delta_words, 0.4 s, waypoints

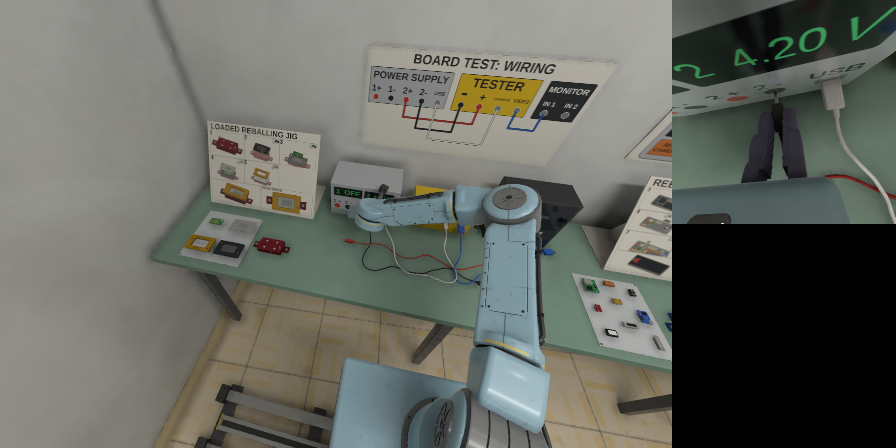R 129 693 633, 15 74 65, 97 1 -23, 10. Base. Camera 748, 0 76 65, 100 0 0

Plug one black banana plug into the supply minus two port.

R right 4 away 18 tipaway 1 ccw 1 close 10 B500500500
